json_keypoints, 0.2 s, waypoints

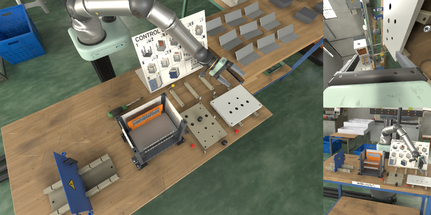R 695 510 110, 89 39 -24, -25 -3 -97, 110. Base. Camera 935 -81 750, -40 26 -88, 52 86 2
{"arm": {"points": [588.9, 462.7, 138.5, 711.4, 512.0, 172.7, 679.4, 508.2, 47.2]}, "base": [0.0, 0.0, 0.000]}

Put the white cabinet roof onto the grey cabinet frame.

{"arm": {"points": [583.9, 461.4, 130.3, 708.0, 505.0, 166.7, 677.2, 504.3, 40.4]}}
